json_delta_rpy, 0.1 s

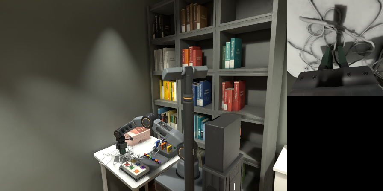R 617 137 35, 0 -7 -100, -100 -3 0, 18. Base. Camera -495 832 762, 74 -65 -18, -67 -74 -6

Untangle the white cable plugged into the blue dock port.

{"arm": {"position": {"x": 0.0, "y": 0.1, "z": 11.4}}}
